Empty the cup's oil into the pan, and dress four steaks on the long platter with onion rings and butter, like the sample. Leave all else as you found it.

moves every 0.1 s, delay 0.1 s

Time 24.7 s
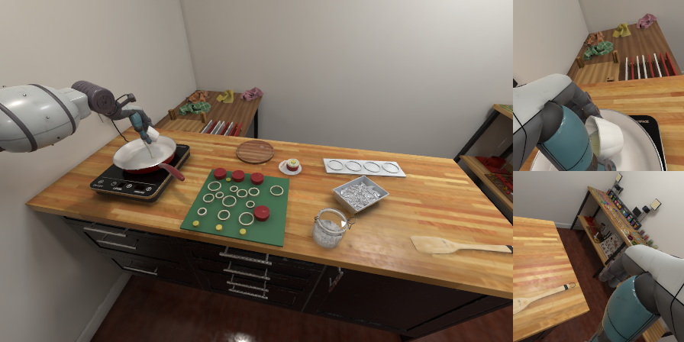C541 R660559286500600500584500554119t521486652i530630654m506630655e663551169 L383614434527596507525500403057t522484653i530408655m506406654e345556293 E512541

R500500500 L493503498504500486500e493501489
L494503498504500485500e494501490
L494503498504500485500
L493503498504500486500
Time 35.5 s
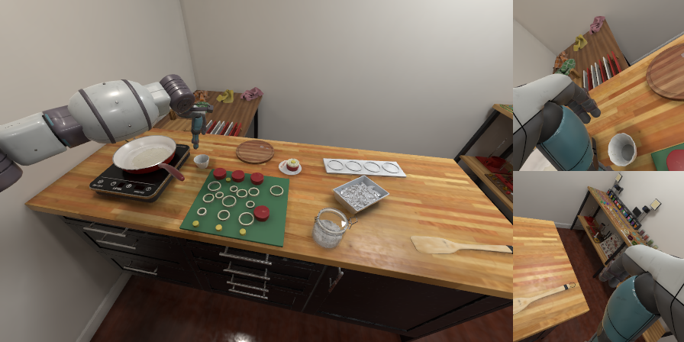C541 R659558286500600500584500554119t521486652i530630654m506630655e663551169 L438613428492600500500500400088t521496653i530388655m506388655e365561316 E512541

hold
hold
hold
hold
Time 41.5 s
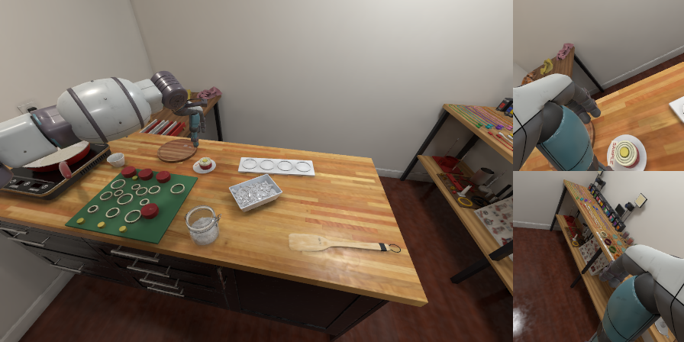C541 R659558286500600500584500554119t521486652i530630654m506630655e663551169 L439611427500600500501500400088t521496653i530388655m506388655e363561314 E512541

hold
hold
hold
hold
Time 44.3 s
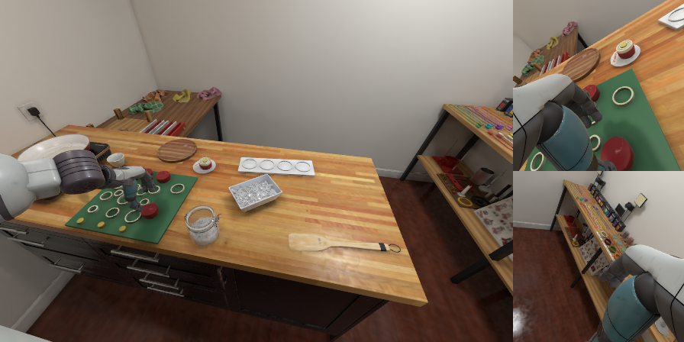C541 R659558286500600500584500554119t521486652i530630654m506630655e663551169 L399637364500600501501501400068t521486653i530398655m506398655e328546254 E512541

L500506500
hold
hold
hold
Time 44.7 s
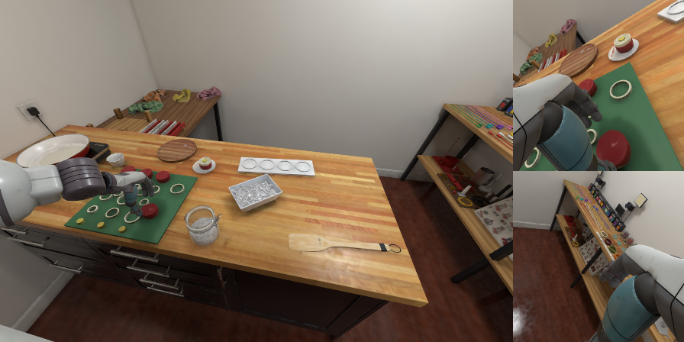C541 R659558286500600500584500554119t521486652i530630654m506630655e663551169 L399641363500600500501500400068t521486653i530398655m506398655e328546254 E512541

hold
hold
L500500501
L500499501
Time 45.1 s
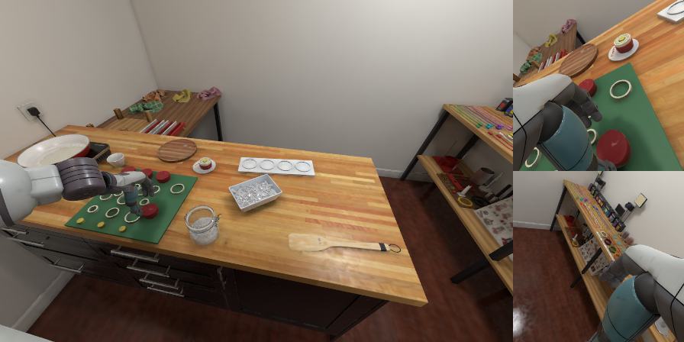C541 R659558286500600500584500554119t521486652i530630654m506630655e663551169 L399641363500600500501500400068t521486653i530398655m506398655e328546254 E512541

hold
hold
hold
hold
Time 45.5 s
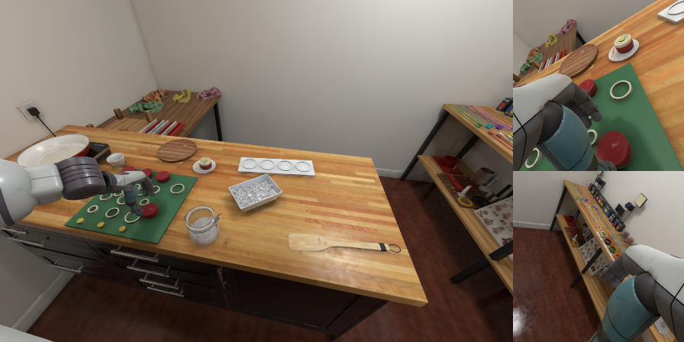C541 R659558286500600500584500554119t521486652i530630654m506630655e663551169 L399641363500600500501500400068t521486653i530398655m506398655e328546254 E512541

hold
hold
L501510498
L501519497
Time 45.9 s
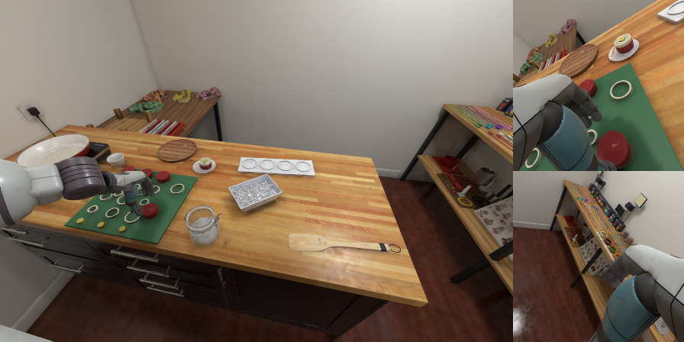C541 R659558286500600500584500554119t521486652i530630654m506630655e663551169 L399641363500600500501500400068t521486653i530398655m506398655e328546254 E512541

L501524497
L500520499
L500513499
hold
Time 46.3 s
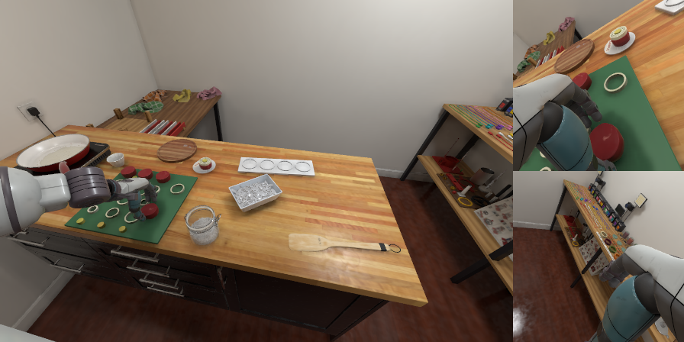C541 R659558286500600500584500554119t521486652i530630654m506630655e663551169 L399649362500600500501500400068t521486653i530398655m506398655e329548256 E512541

hold
hold
hold
hold
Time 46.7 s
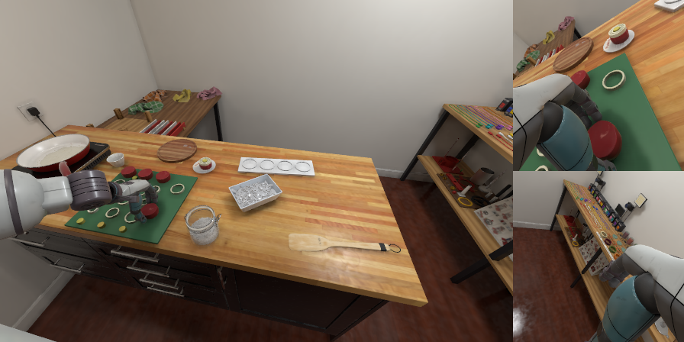C541 R659558286500600500584500554119t521486652i530630654m506630655e663551169 L399650362500600500501500400068t521486653i530398655m506398655e329548257 E512541

Lt500497500i500503500m500504500
Lt500495500i500505500m500506500
Lt500495500i500505500
Lt500496500i500505500m500506500
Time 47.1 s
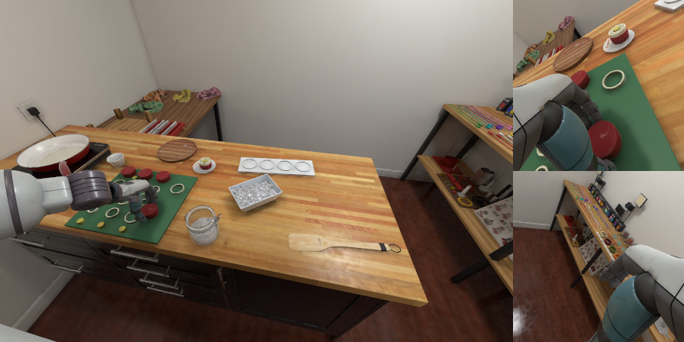C541 R659558286500600500584500554119t521486652i530630654m506630655e663551169 L399650362500600500501500400061t522483653i530402655m506403655e329548257 E512541

Lt500496500i500505500m500506500
Lt500496500i500506500m500506500
Lt500501500i500500499m500506500
L500501500i500499500m500506500
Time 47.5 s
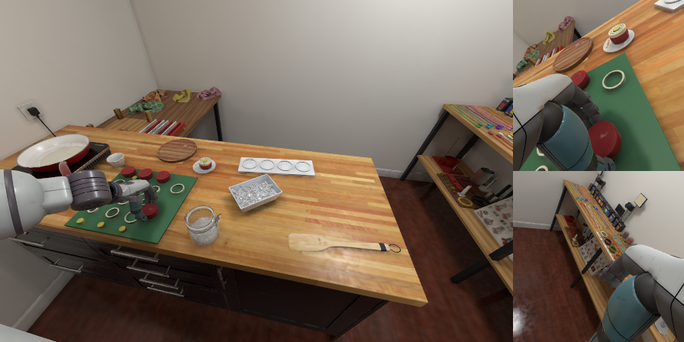C541 R659558286500600500584500554119t521486652i530630654m506630655e663551169 L399650362500600500501500400054t521481653i530405655m506409655e329548257 E512541

Lt500499500i500501500m500501500
Lt500494499i500504500m500500499
Lt500491499i500506499m500500499
Lm500502499
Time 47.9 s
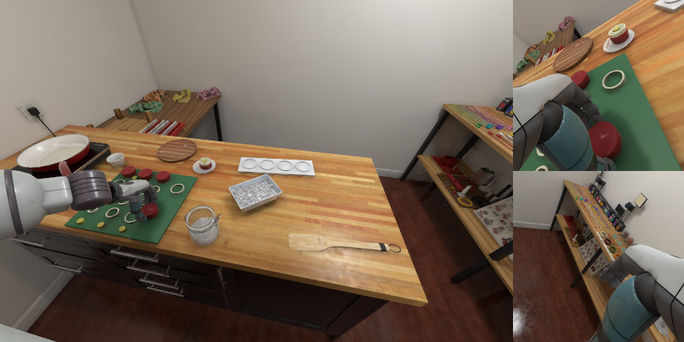C541 R659558286500600500584500554119t521486652i530630654m506630655e663551169 L399650362500600500501500400053t521482653i530406655m506411655e329549257 E512541

hold
hold
hold
L500489500
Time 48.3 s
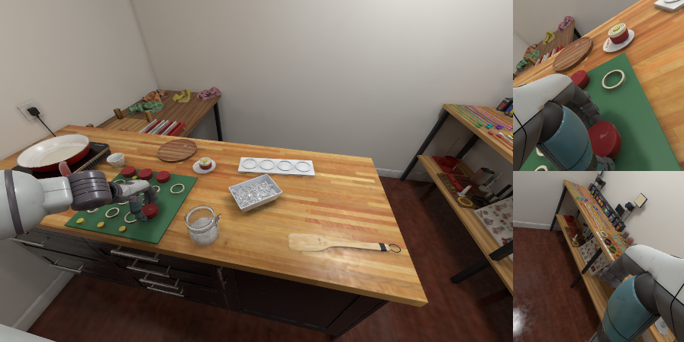C541 R659558286500600500584500554119t521486652i530630654m506630655e663551169 L399650362500600500501500400051t521480653i530407654m506411654e329549257 E512541

L502477501
L508464508
L518461515500501500500
L530471525500502500500
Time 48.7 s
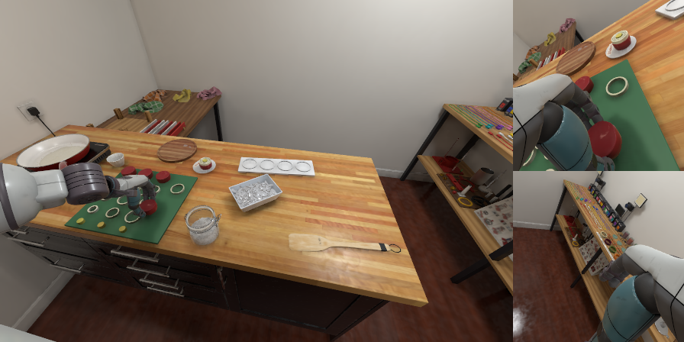C541 R659558286500600500584500554119t521486652i530630654m506630655e663551169 L400642363500600500501500400051t521480653i530407654m506411654e329547256 E512541

L539486533499503500500
L543497538499503500500e518522551
L544499539500503500500e521521551
L545498540501503500500e524521551
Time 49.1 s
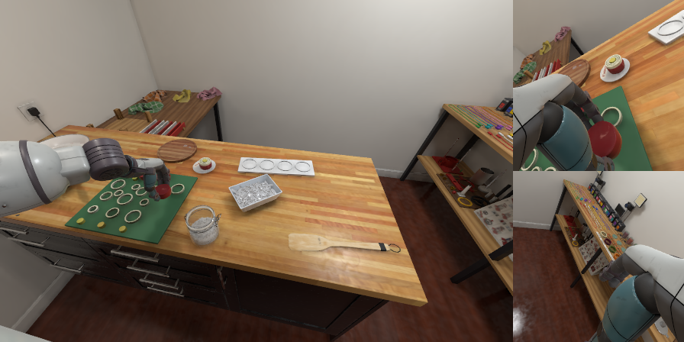C541 R659558286500600499584500554119t521486652i530630654m506630655e663551169 L414635375500600499497499400051t521480653i530407654m506411654e333554269 E512541

L547499539501503500500e527520551
L544500537501503500500
L544499537501503500500
L544499538500503500500
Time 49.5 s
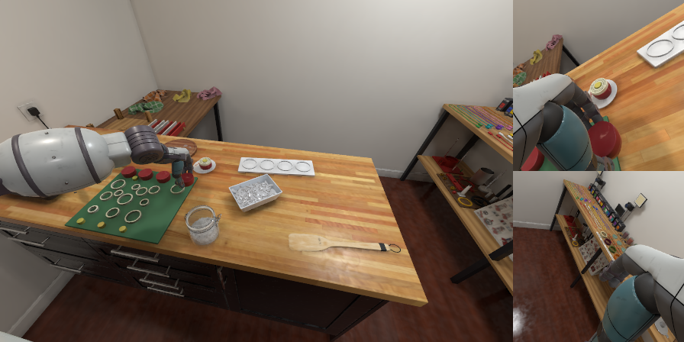C541 R659558286500600499584500554119t521486652i530630654m506630655e663551169 L432634391500600500493500400051t521480653i530407654m506411654e343562290 E512541

L544500538500503500500
L545500537501503500500e536511541
L544500537501503500500e537509539
L544499537501503500500e539508537
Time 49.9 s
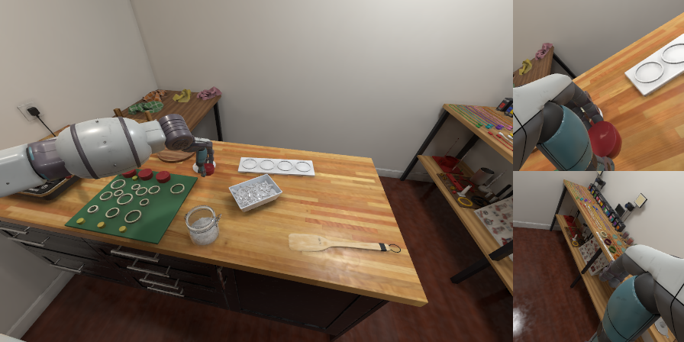C541 R659558286500600499584500554119t521486652i530630654m506630655e663551169 L452634408500600499489499401051t521480653i530407654m506411654e361568311 E512541

L544500537501503500500e541508535
L544499537501503500500e543506533
L543500537501503500500e545506531
L543500537501503500500e546505529
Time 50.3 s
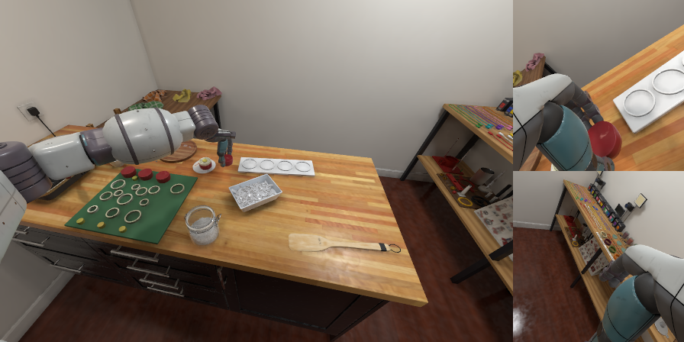C541 R659558286500600499584500554119t521486652i530630654m506630655e663551169 L467634421500600499485499401051t521480653i530407654m506411654e374570322 E512541

L541501535501503500500t502494500e545504526
L532507527e536506519
L520513518e523507511
L508516508e510508503
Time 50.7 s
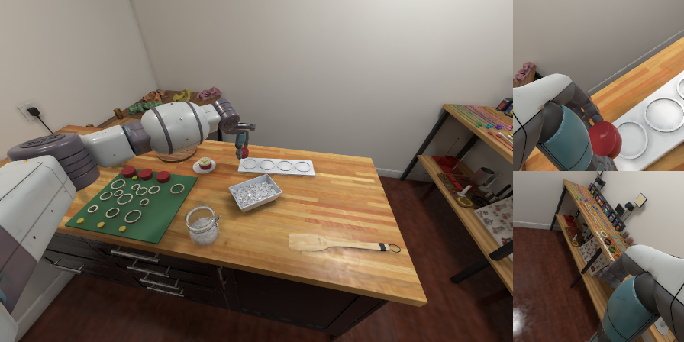C541 R659558286500600499584500554119t521486652i530630654m506630655e663551169 L484635435500600499481499402051t522480653i530407654m506411654e392572333 E512541

L501513502e502506499
L499506500501501499500
hold
L500501499501500500500
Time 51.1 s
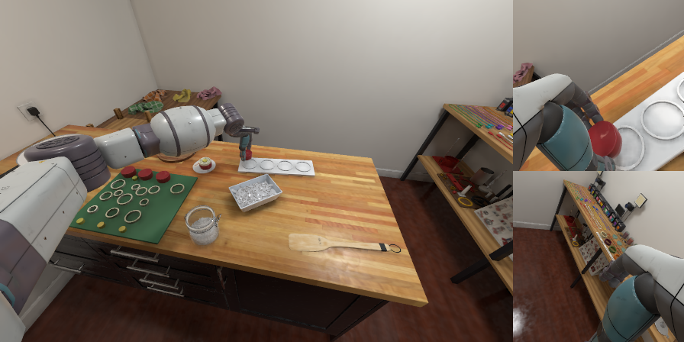C541 R659558286500600500584500554119t521486652i530630654m506630655e663551169 L486640437500600500481500402051t522480653i530407654m506411654e396574334 E512541

L500499500
hold
Lt499494499
hold
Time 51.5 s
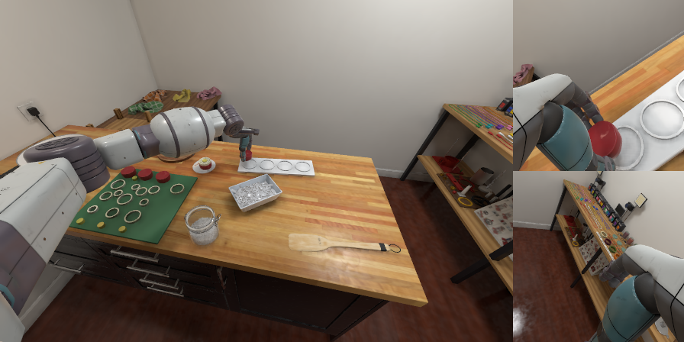C541 R659558286500600500584500554119t521486652i530630654m506630655e663551169 L486640437500600501480501402051t522480653i530407654m506411654e395575334 E512541

hold
hold
L500499499
hold
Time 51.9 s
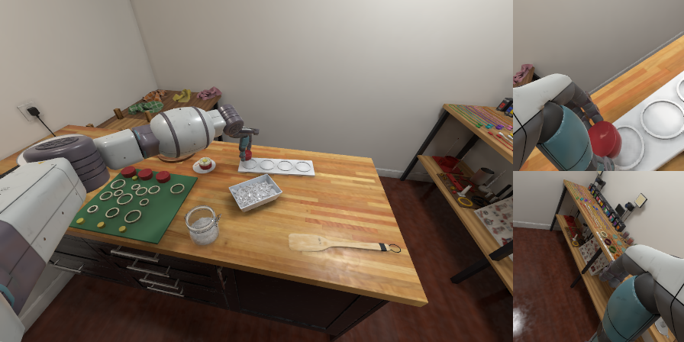C541 R659558286500600500584500554119t521486652i530630654m506630655e663551169 L486640437500600501481501402051t521480653i530407654m506411654e395575334 E512541

hold
hold
L505506499
L509513497
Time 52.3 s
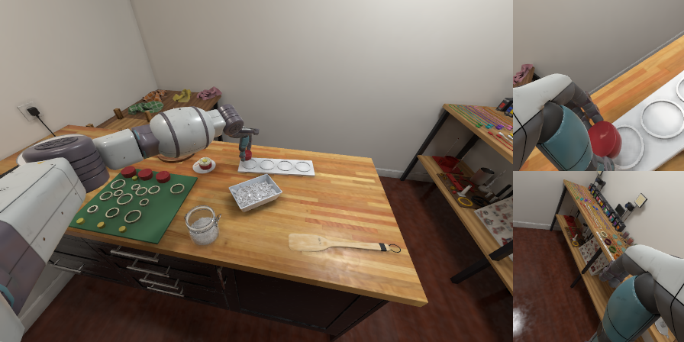C541 R659558286500600500584500554119t521486652i530630654m506630655e663551169 L486640437500600501480501402051t521480653i530407654m506411654e395575334 E512541

L511518496
L509518497
L505515498
L501511499
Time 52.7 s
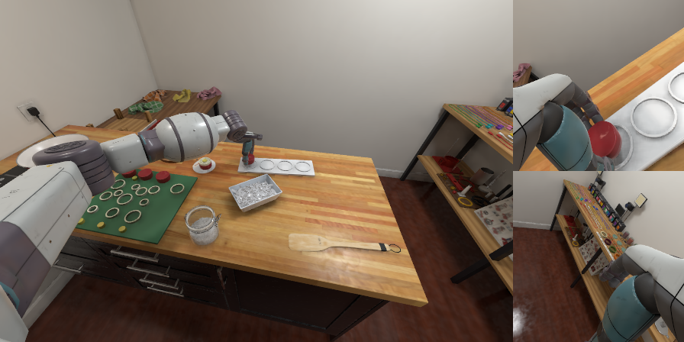C541 R659558286500600500584500554119t521486652i530630654m506630655e663551169 L489646436500600500480500402051t521480653i530407654m506411654e397578334 E512541

L500504501
L500502500
hold
hold
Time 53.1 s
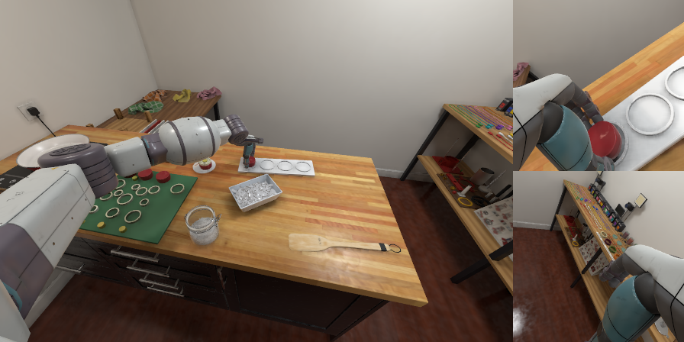C541 R659558286500600500584500554119t521486652i530630654m506630655e663551169 L490649436500600501480501402051t521480653i530407654m506411654e398579334 E512541

hold
L500500500
L500501500t501494500
hold
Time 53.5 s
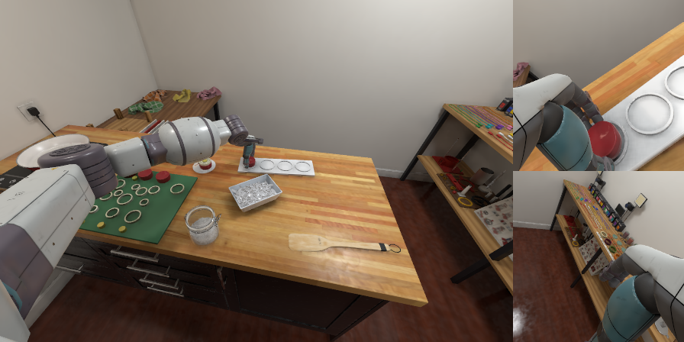C541 R659558286500600500584500554119t521486652i530630654m506630655e663551169 L490649436500600501480501402051t521480653i530407654m506411654e398579334 E512541

hold
hold
L500501500
hold
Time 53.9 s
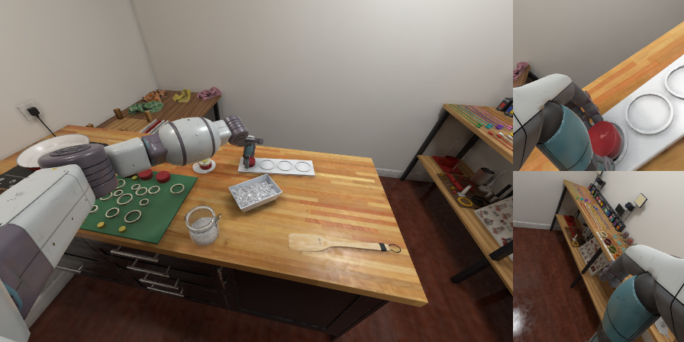C541 R659558286500600500584500554119t521486652i530630654m506630655e663551169 L490649436500600501480501402051t521480653i530407654m506411654e398580334 E512541

hold
L500501500
hold
hold
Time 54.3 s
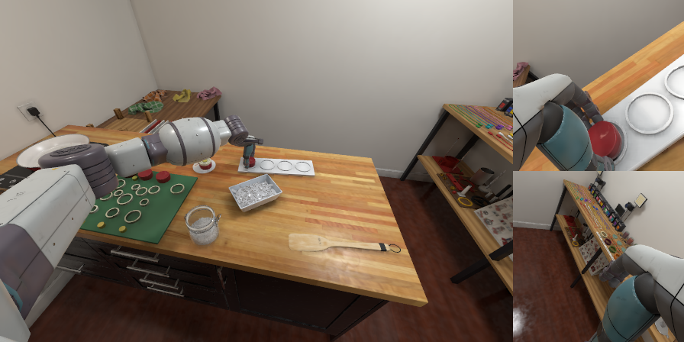C541 R659558286500600500584500554119t521486652i530630654m506630655e663551169 L490650436500600500480500402051t521480653i530407654m506411654e398580334 E512541

Lt501497500i500502500m500501500
Lt500501500i500501500m500501500
Li500499500m500499500
Lt500501500
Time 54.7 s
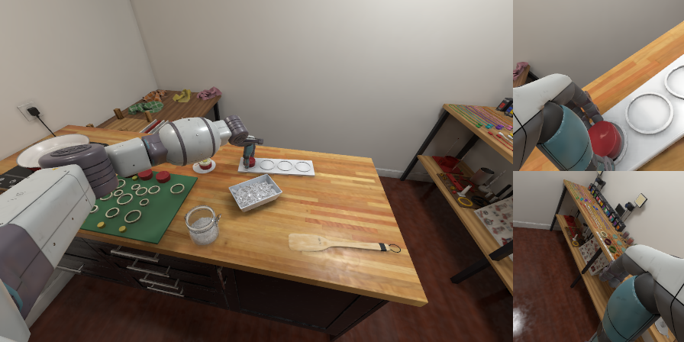C541 R659558286500600500584500554119t521486652i530630654m506630655e663551169 L490650436500600500480500402052t521481653i530406654m506411655e398580334 E512541

Lt500501500i500499500m500498500
Lt500501500i500499500m500498500
Lt500505500i500495500m500495500
Lt500506500i500492500m500489500
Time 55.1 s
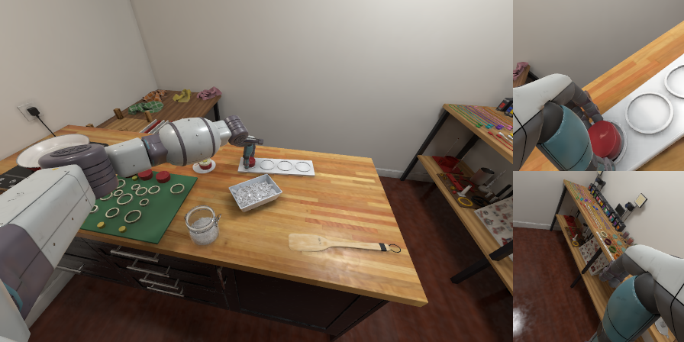C541 R659558286500600500584500554119t521486652i530630654m506630655e663551169 L490650436500600500480500402056t521483653i530405654m506409655e398580334 E512541

Lt500504500i500494500
Lt500501500i500498500
Lt500499500
hold
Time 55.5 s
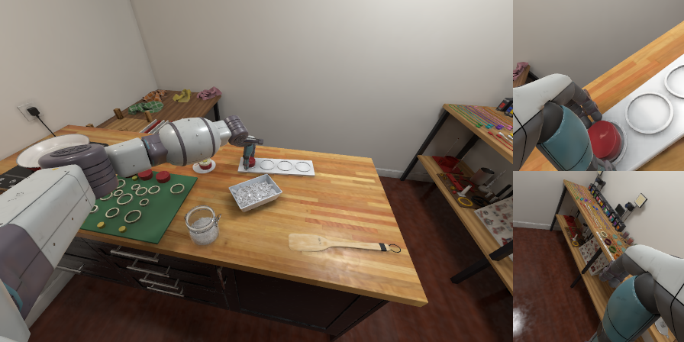C541 R659558286500600500584500554119t521486652i530630654m506630655e663551169 L490650436500600501480501402068t521487653i530398654m505399655e398580334 E512541

hold
L500499500
hold
L500499500
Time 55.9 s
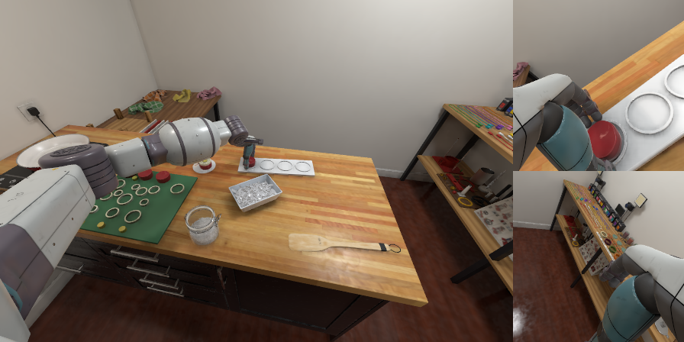C541 R659558286500600500584500554119t521486652i530630654m506630655e663551169 L490650436500600501480501402068t521486653i530399655m505398655e398580334 E512541

L500494500
L500484500
L494472499e492484500
L485463497e484480498
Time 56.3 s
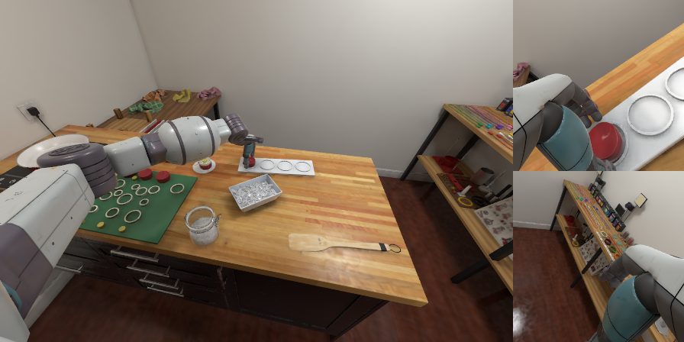C541 R659558286500600500584500554119t521486652i530630654m506630655e663551169 L490647436500600500481500402067t521486653i530399655m505398655e398579334 E512541

L470465495499498500500e474481492
L457481491499497500500e466489485
L447492490499497500500e461493480
L445498490500497500500e460494477
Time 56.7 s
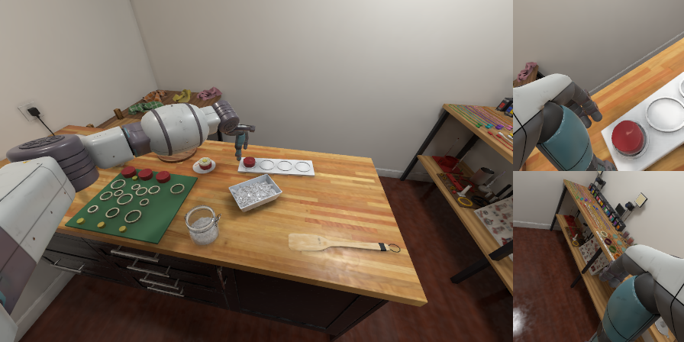C541 R659558286500600500584500554119t521486652i530630654m506630655e663551169 L476635433500600501483501401067t521486653i530399655m505398655e384571329 E512541

L445501490499497500500e462495475
L445500490500497500500e463494474
L445499490500497500500e465493473
L445501488499497500500e467493473
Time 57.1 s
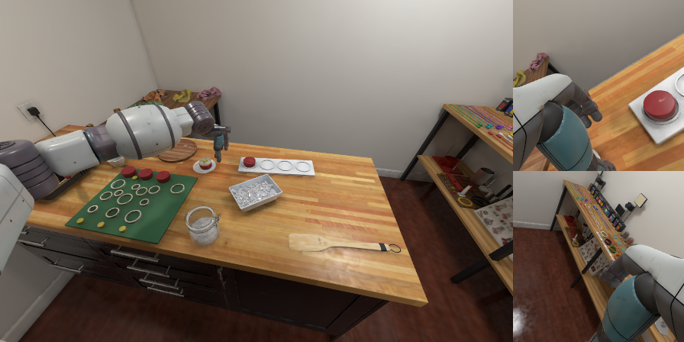C541 R659558286500600500584500554119t521486652i530630654m506630655e663551169 L457634430500600501487501401067t521486653i530399655m505398655e373570321 E512541

L445500489499497500500e469493473
L444500490499497500500e470492472
L444501490500497500500e472492472
L445499490500497500500e473491471
